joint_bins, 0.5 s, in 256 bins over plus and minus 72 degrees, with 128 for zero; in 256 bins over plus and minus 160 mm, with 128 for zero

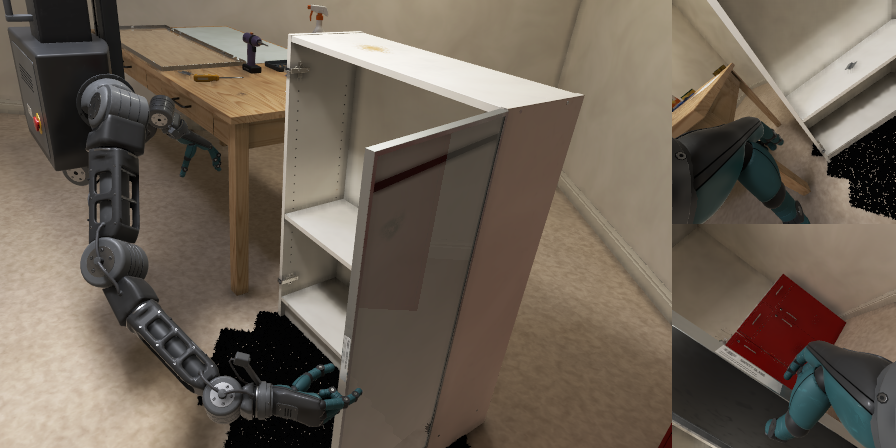R joints -25 32 59 51 -29 44 152, 226 -846 579, 100 9 -1, 9 -100 -1, 42, tips 15 8 124, 15 86 125, 6 43 75, -10 40 66. L joints 0 9 -45 139 -20 -105 36, 345 49 643, 0 0 -100, -100 0 0, 96, tips 15 12 123, 21 -106 124, 4 -106 125, -13 -107 122. Torso joints 154. Base. Camera -274 -1396 1321, 56 68 -48, 80 -60 8

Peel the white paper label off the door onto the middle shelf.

123 131 128 129 129 130 132 88 128 132 127 128 122 128 128 128 128 128 128 128 128 128 128 128 128 128 128 255 128 128 128 128 128 128 128 128 128 128 128 128 128 128 128 128
